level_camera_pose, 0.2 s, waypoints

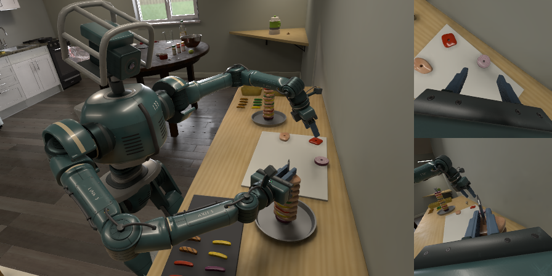R 206 499 637, 72 2 69, 69 0 -72, 14. L 376 529 928, 43 90 5, 12 0 -99, 66. Base. Camera 704, -4 50 87, 100 9 0
R551625409572502569569500428014 L594632482543590505512500401066 B500500500

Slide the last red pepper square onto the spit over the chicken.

R551628409572503569569500428014 L599640492544589511525500403066
